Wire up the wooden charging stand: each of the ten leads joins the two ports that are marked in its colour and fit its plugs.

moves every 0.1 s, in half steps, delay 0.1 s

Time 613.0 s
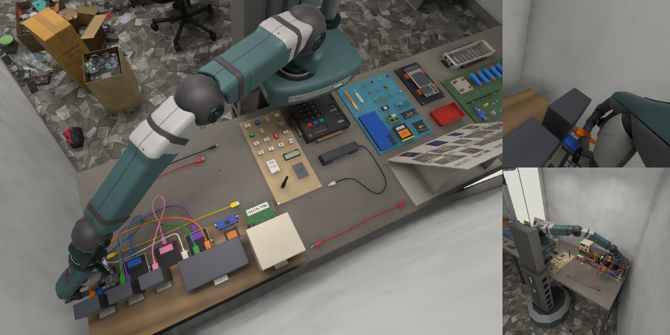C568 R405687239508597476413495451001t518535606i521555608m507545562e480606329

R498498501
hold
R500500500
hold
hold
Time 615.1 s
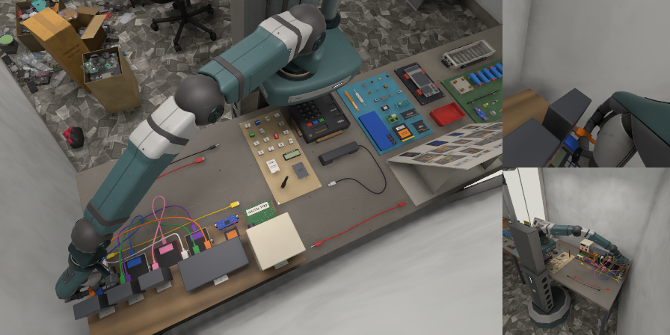C568 R405687239508597476413495451000t518535606i519555607m507545562e480606329

hold
R498498497
R499498496
R501498494
hold
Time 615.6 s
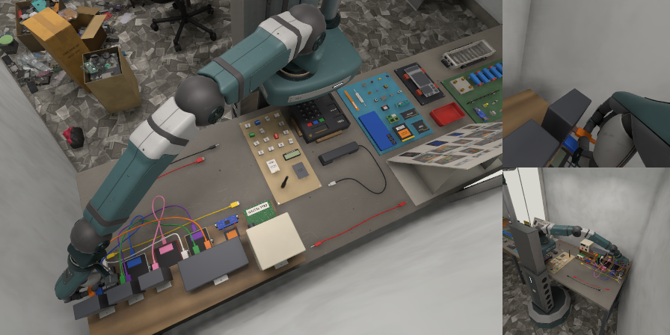C568 R404687239508597476413495451000t518535606i519555607m507545562e480607329

hold
hold
R500498500500502497500
R500496500502502496500
R502496499502502496500
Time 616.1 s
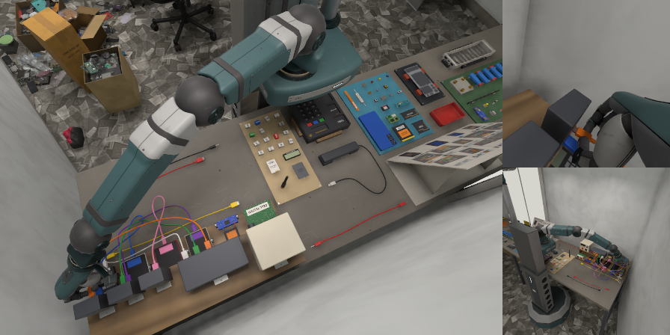C568 R405687239509597476413496451000t518535606i519555607m507545562e480608329

hold
R503496498
hold
R505494496
hold
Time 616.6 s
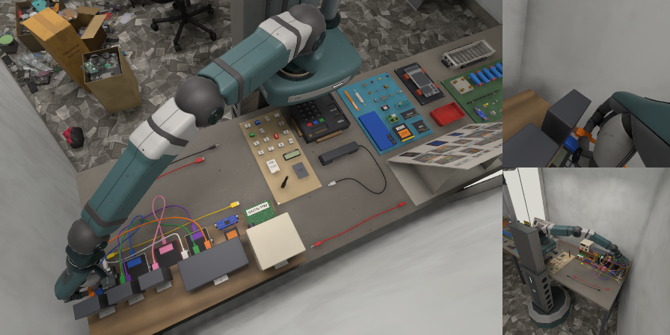C568 R405687239510597477412498452000t518535606i519555607m507545562e480608329

hold
hold
R502496496500500500500
hold
hold
hold
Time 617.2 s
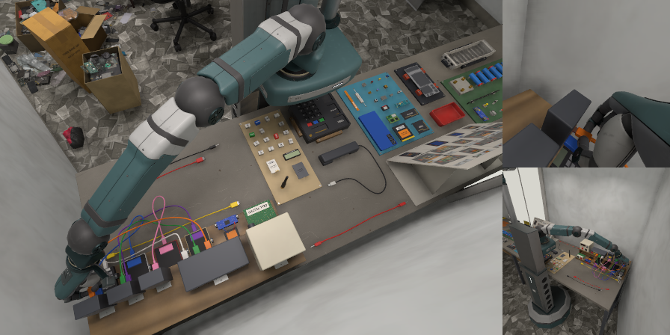C568 R405687239510597477412498452000t518535606i519555607m507545562e480608329

hold
R503496498500502497500
R505496496504502495500
R504498495502502493500
R505498494501502494500
R505496494500502497500
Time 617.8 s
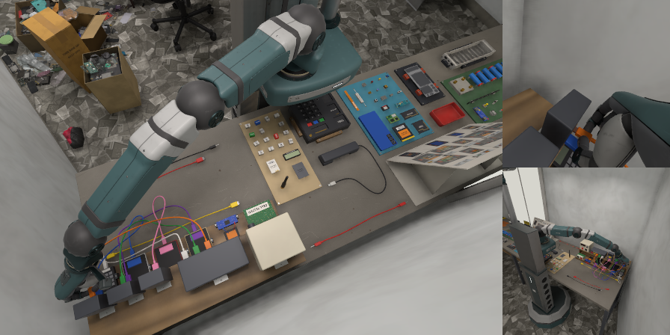C568 R405687239514597478411502454000t518535606i519555607m507545562e480611328

R505496494
hold
hold
hold
hold
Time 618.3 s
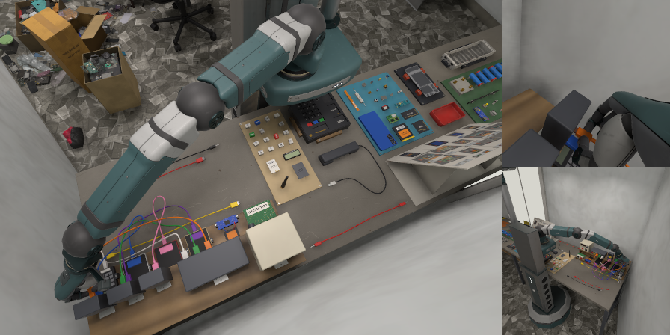C568 R405687239514597478411503454000t518535606i519555608m507545562e480611328

hold
R506498495
R506498495500498500500
R507500492
hold
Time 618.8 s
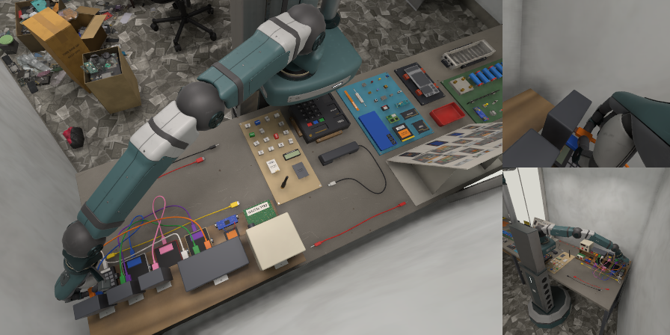C568 R406687239515597478411503454000t518535606i519555607m507545562e480611328

R508500491
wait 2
R508500491
hold
R510500490t503521486i505480485
hold
R512500489501496502500
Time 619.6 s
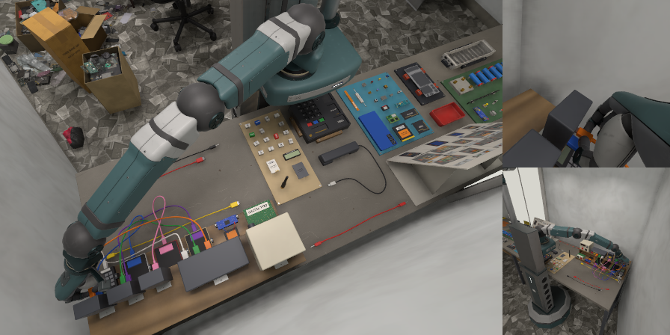C568 R406687238515596478411503454000t517536606i519556607m507545562e480612328

hold
hold
hold
R510502493
R508504494
hold
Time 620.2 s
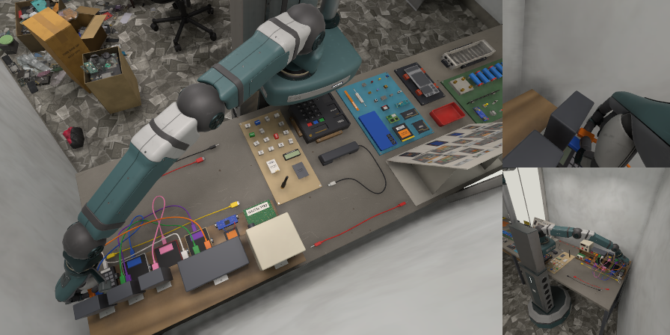C568 R406687238515596478411503454000t516536605i519556608m507545562e480612328

R510504493
R511506492
hold
R510504490
R512504489
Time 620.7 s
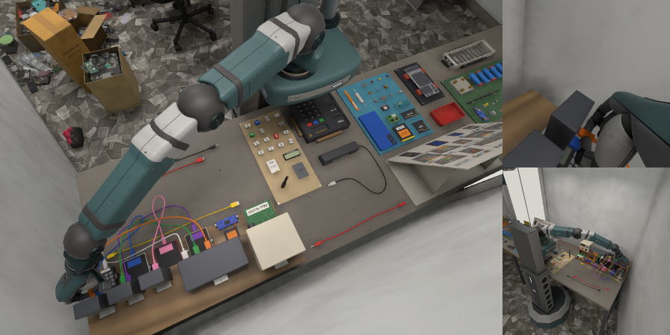C568 R406687238515596478411503454000t515536605i519556607m507545562e480613328

hold
hold
hold
hold
hold
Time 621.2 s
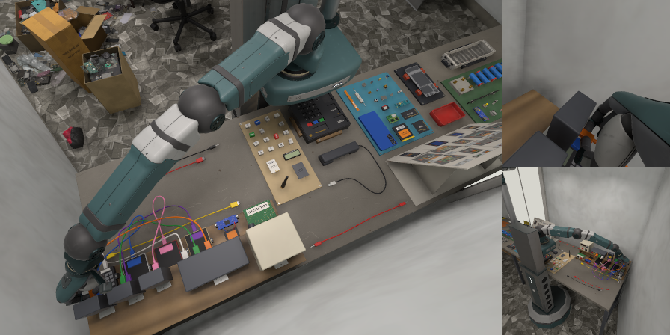C568 R406687237515596478411503454000t516536605i519556607m507545562e481613328

R510504493
hold
hold
R510504493
hold
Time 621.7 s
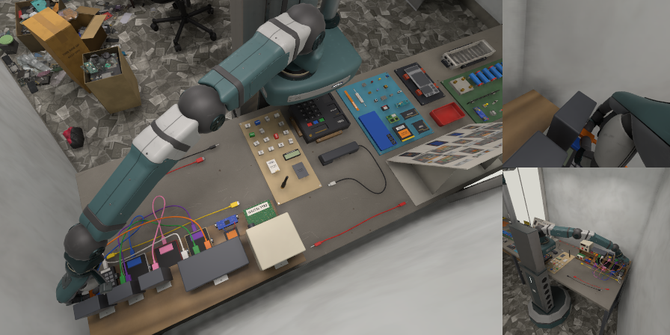C568 R406687237515596478411503454000t516536605i519556607m507545562e481613328

hold
R505502496t502511494i502488494
R501500502t499500500i500499500
R501500502t500498500i499502500
R501496502t500496501i498503499
R498478514501500502500t501494500i499505499m500499503
R494458532500504500500t502494501i499505499m500499506
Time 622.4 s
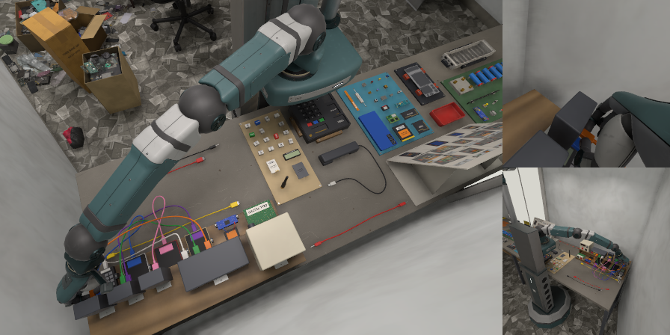C568 R407687237514597479412503453005t516533606i519560608m507545562e481609328

R497454557500506500500t502498500
R503466570502506499500i499501500m500500506
R507480567502506499500m500500506
R509490556500506500500t500501500
R507496532m500499504
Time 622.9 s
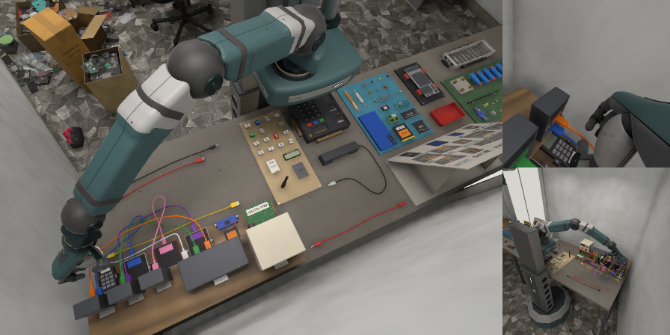C568 R407678253513597478409503458009t518530606i518564607m507544572e481585335

R503498510
R502500499502500499500
hold
R500498500
R500490500e500492500
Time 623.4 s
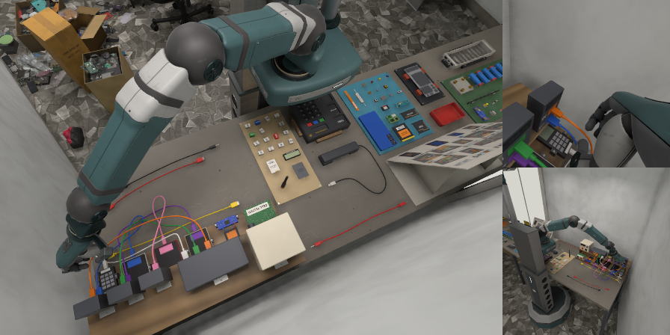C568 R408677255513597478409503459008t518530606i518564607m507543574e481584336

R500474500e500476500
R500458500e500462500
R500450500e501456502
R500454500e500458500
R500460500e500460500
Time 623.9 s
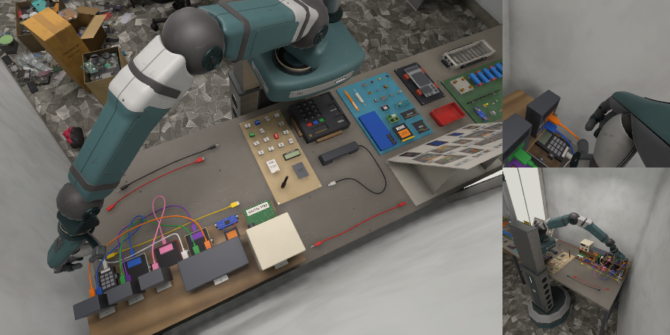C568 R408668255513597478409503459008t518530606i518564607m507543574e482574336

R500468500e499464498
R500482500e498476497
hold
R500500500
hold
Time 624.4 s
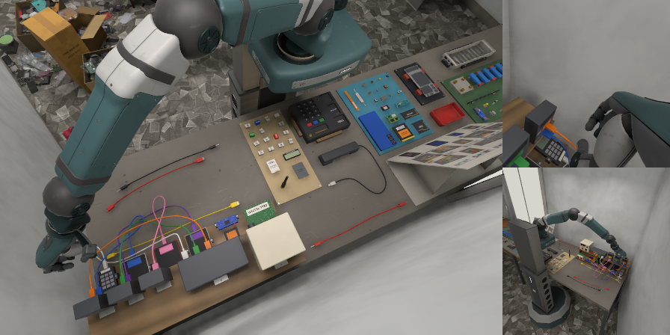C568 R408662255513597478409503459008t518530606i518564607m507543574e481569336

hold
R518494524t500497500i500503500
R538494547500502500500
R554496562t500497500
R562504566497502500500
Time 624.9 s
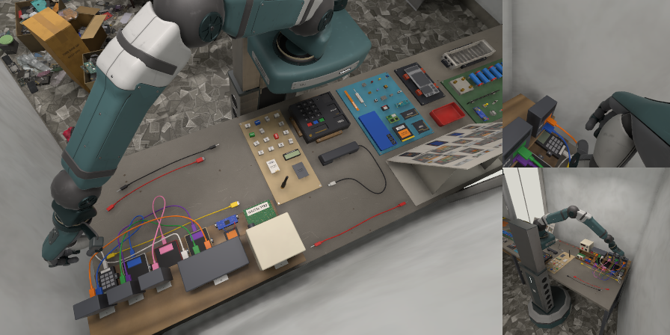C568 R413662262513597477409503460012t517528606i518566607m507543574e485559339

R568518564
R574528562
R576534558
R575536556499500498500
R575538556
